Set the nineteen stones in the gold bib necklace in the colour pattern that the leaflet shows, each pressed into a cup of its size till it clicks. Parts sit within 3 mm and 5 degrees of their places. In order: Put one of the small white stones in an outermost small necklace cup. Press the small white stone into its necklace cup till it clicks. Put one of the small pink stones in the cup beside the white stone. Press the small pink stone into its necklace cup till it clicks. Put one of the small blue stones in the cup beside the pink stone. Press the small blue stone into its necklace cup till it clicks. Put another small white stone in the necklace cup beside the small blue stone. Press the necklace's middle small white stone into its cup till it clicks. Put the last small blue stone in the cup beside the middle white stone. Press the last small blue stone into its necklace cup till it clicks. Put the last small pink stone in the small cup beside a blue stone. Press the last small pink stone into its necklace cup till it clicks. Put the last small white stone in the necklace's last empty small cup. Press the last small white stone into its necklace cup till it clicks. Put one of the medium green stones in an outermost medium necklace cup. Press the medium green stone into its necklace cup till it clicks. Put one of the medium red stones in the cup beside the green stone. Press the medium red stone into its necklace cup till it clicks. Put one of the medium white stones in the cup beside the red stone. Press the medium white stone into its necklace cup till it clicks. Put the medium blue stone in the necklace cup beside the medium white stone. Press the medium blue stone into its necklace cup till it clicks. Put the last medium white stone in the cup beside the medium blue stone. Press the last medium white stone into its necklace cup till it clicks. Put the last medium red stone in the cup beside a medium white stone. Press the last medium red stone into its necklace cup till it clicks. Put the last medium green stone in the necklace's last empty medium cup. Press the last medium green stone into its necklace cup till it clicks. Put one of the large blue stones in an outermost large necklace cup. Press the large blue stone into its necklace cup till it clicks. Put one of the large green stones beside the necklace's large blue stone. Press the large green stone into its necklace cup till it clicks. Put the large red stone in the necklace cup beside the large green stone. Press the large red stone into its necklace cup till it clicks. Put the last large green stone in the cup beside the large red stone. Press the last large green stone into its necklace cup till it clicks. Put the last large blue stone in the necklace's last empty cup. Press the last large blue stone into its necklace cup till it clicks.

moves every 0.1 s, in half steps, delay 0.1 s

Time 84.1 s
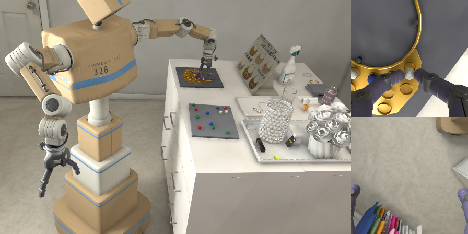C534 R423721462500600500562500579126t500426646i500574647e391626504 L574755748499600500560500420011t500514646i500486646e529664725

hold
hold
hold
hold
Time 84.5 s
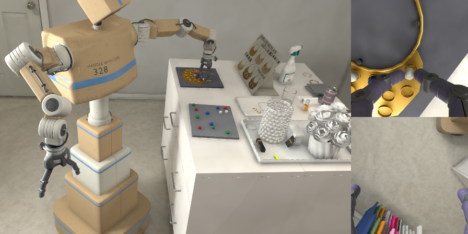C534 R423721462500600500562500579126t500426646i500574647e391626504 L574755748500600500560500420011t500514646i500486646e528664725

L498494496
L499494494
hold
hold
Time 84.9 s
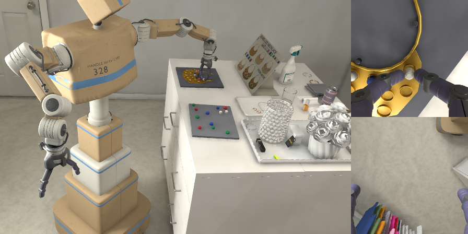C534 R423721462500600500562500579126t500426646i500574647e391626504 L575755748500600500560500420011t500514646i500486646e529664725

L496498499
L494502501
L493506503
L494508501
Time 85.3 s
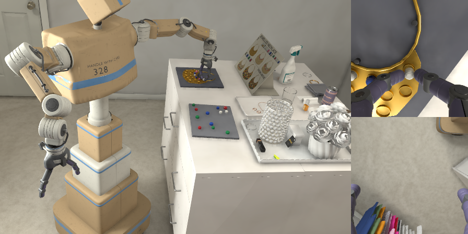C534 R423721462500600500562500579126t500426646i500574647e391626504 L574756748500600500560500420011t500514646i500486646e528664725

L496506499
hold
hold
hold
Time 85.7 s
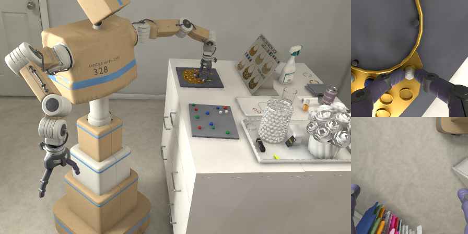C534 R423721462500600500562500579126t500426646i500574647e391626504 L574757748500600500560500420011t500514646i500486646e528665725

hold
L497498501
L496498502
hold
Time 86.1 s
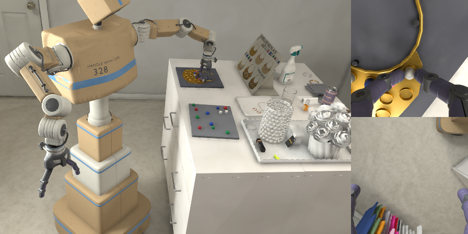C534 R423721462500600500562500579126t500426646i500574647e391626504 L574757748500600500560500420011t500514646i500486646e528665725

hold
hold
Lt500499500i500501500
L496494499t500499500i500499500
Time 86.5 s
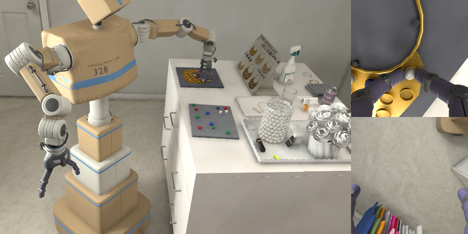C534 R423721462500600500562500579126t500426646i500574647e391626504 L574757748500600500560500420011t500514646i500487646e528665725

L496482499t500502500i500498500
L496472499i500497500
L496478499
Lt500501500
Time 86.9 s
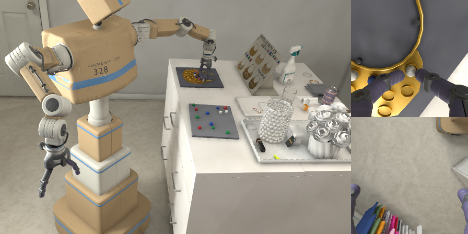C534 R423721462500600500562500579126t500426646i500574647e391626504 L574754748500600500560500420015t500516646i500484646e528663726

L498496499t500501500
Li500499500
hold
Lt500495500i500504500
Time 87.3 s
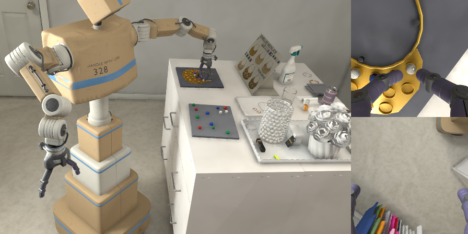C534 R423721462500600500562500579126t500426646i500574647e391626504 L574754748500600500560500420017t500517646i500483646e528663726

L498496499
L499498497t500495500
L499500497t500495500i500505500
L498500499t500495500i500505500
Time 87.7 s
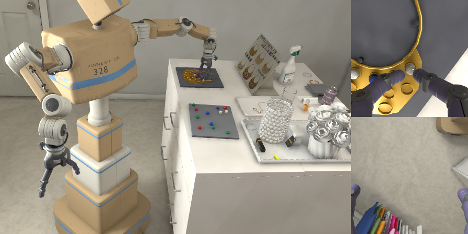C534 R423721462500600500562500579126t500426646i500574647e391626504 L574754748500600500560500420008t500512646i500487646e528664725

L497506501t500495500
L496510499t500495500i500505500
L496512499t500501500i500505500
L497514501t500498499i500504498
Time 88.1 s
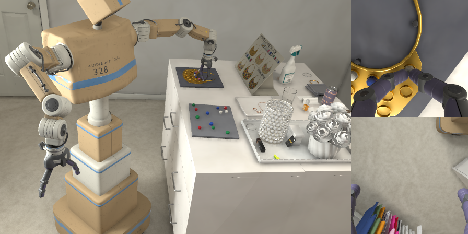C534 R423721461500600500562500579126t500426646i500574647e391626504 L574756748500600500560500420000t500507646i500490647e529664725

Li500505498
L497510501t500497499
hold
hold
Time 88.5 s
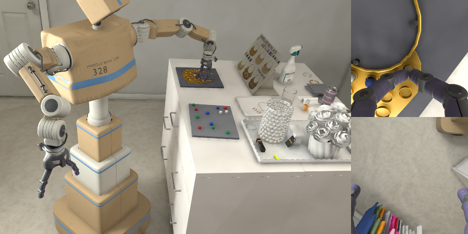C534 R423721461500600500562500579126t500426646i500574647e391626503 L574756748500600500560500420000t500507645i500491646e529665724

L496488502t500498500i500504499
L497472498t500499500i500501500
L496470473501506498500t500502500i500498500
L495478443503514495500t500513500i500488500
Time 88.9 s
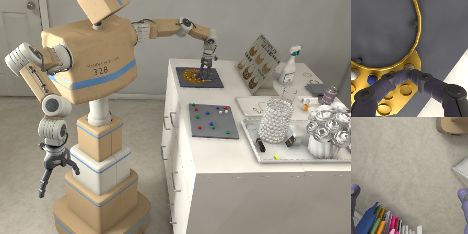C534 R423721462500600500562500579126t500426646i500574647e391626504 L575753747500600500560500420000t500506645i500492646e527662727

L496484413505524489500t500513500
L497488397506528487500
L498492388506532487500t500505501
L499496386503534488500
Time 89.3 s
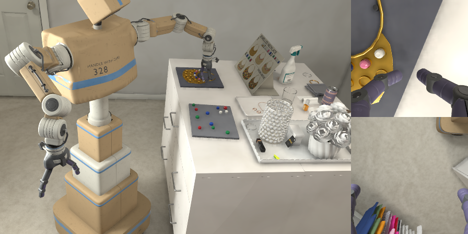C534 R423721462500600500562500579126t500426646i500574647e391626504 L575751729508600505545500411022t500519645i500481646e520661734

L498498388503534488500
L496498391502534489500
L496498391501536488500
L497498390500536486500
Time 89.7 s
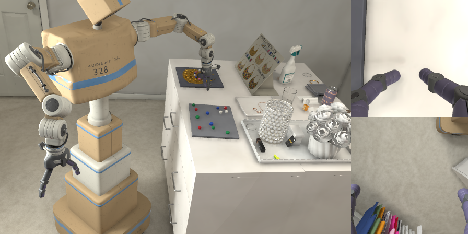C534 R423721461500600500562500579126t500426646i500574647e391626504 L576751702519598504518501402024t500521646i500480646e524660730

L498498392500536486500
L498498395499534487500
L499498398497534486500e535494456
L500498396497536486500
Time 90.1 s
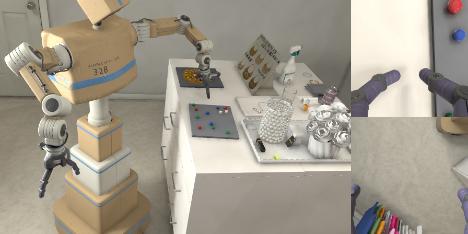C534 R423721461500600500562500579126t500426646i500574647e391626504 L576751682529596499496501400024t500521646i500480646e531660722

L498496395496536488500
L497498397496536488500
L499498393495536487500
L499498393493534486500
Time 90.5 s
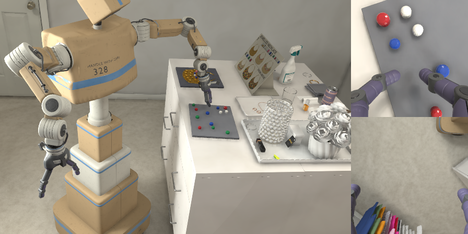C534 R423721461500600500562500579126t500426646i500574647e391626503 L577751656537592487466501406024t500521646i500480646e537660711

L499498393492534487500
L499498393492534487500
L502500397492532487500e520504441
L500502399491530489500
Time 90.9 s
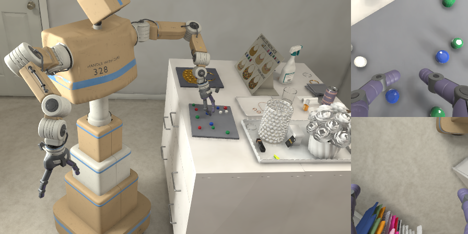C534 R423721461500600500562500579126t500426646i500574647e391626504 L577751632540588474444500417024t500521646i500480646e542662699

L500506413492526490500
L500510435493520493500
L500506464
L499500490497502498500
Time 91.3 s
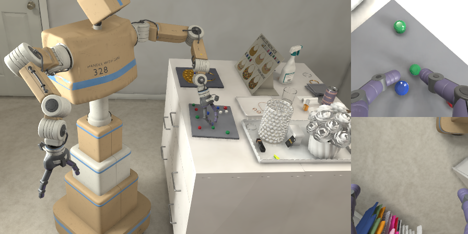C534 R423721461500600500562500579126t500426646i500574647e391626504 L578753618540584465433500425024t500521646i500480646e544664690

L499496502
hold
hold
hold
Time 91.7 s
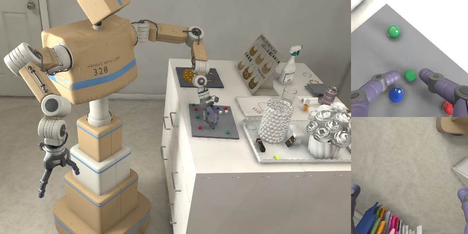C534 R423721461500600500562500579126t500426646i500574647e391626504 L578753617541584464433500426024t500521646i500480646e544664691

L501498503
L499498504
L499498504
hold
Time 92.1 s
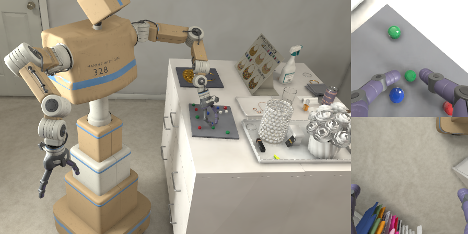C534 R423721461500600500562500579126t500426646i500574647e391626504 L578753618541584464433500425024t500521646i500480646e544664691

hold
hold
L498510499
L497522498
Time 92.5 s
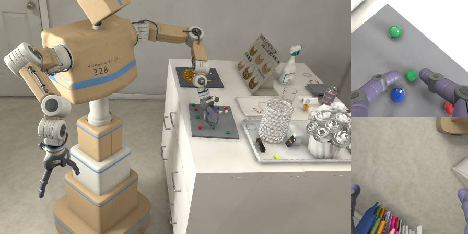C534 R423721461500600500562500579126t500426646i500574647e391626504 L578754617541584464433500425024t500521646i500480646e544665690

L498524499
L499516502
L498508503
hold
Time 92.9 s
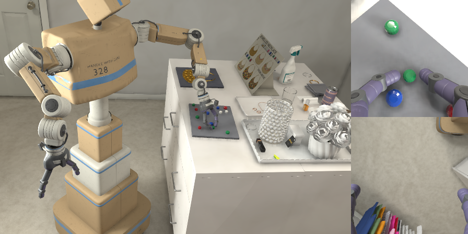C534 R423721461500600500562500579126t500426646i500574647e391626504 L578758617541584464433500426024t500521646i500480646e544667689

hold
hold
Lt500495500i500504500
hold
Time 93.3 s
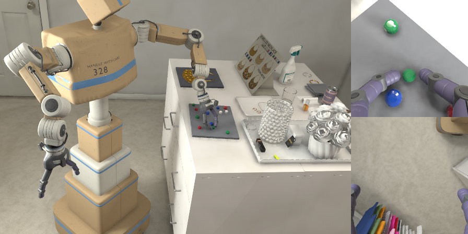C534 R423721461500600500562500579126t500426646i500574647e391626504 L578758617541584463433500425024t500520646i500480646e544667689

Lt500495500
Lt500495500i500504501
Lt500498499i500501500
Lt500498499i500502499
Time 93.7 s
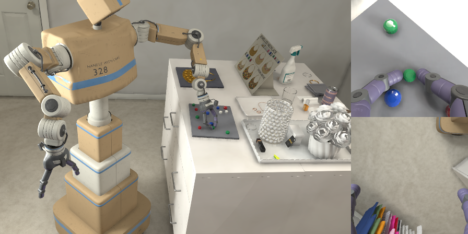C534 R423721461500600500562500579126t500426646i500574647e391626504 L578758617541584463433500426016t500516647i500484647e544667689

L501492506t500496499i500504499
L500474507i500503499
L498462521500496500500
L497466544500490500500
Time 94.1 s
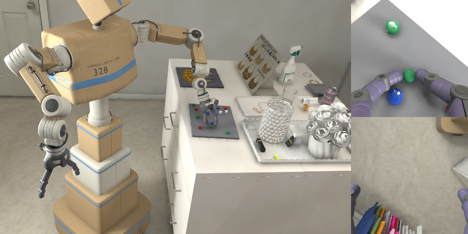C534 R423721461500600500562500579126t500426646i500574647e391626504 L578755618541584464433500425015t500515646i500484647e543665692

L498474571500482500500t500498499
L498484595500472500500
L498490607500468500500
L498496610500466500500
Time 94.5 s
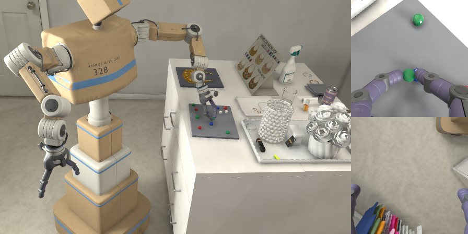C534 R423721461500600500562500579126t500426646i500574647e391626504 L578750637547584472449500414015t500515646i500484647e540663706

L497498611502464501500
L496500613502462501500
L497498609500462500500
L494498612500460500500
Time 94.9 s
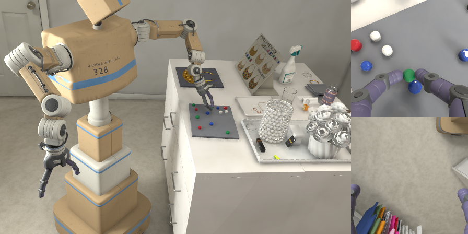C534 R423721461500600500562500579126t500426646i500574647e391626504 L578750658552584484470500404015t500515646i500484647e532663720

L495498608500462500500
L493498606502462501500
L493498606503460499500
L492498605503460499500
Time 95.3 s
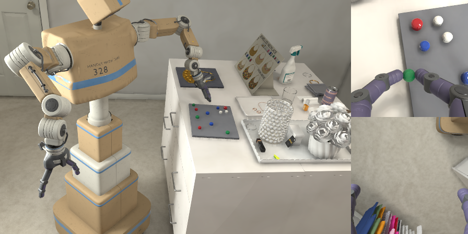C534 R423721462500600500562500579126t500426646i500574647e391626504 L576750684554584501502500400015t500515646i500484647e524662730

L489498606500460500500
L489498606500460500500
L488498608501460498500
L486498606503460499500e465506527
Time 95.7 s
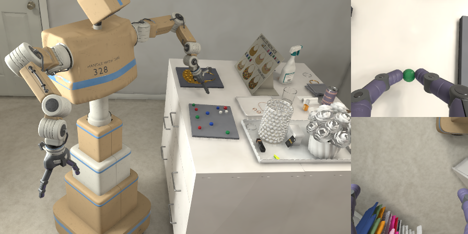C534 R423721462500600500562500579126t500426646i500574647e391626504 L574750707552584516530499405015t500515646i500484647e515661738

L483498607502460501500e465506527
L485496605500462500500
L481498610500460500500
L482498606501462498500
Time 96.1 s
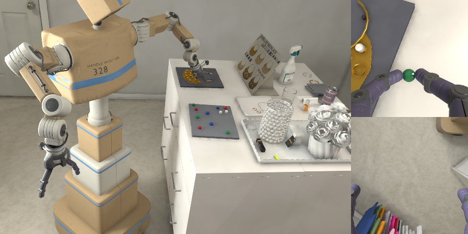C534 R423721462500600500562500579126t500426646i500574647e391626503 L571750730545584530556499417015t500515646i500484647e506662743

L480498609503462499500
L480496609502462501500
L478496611500462500500e478502512
L478496608501464498500e480506508
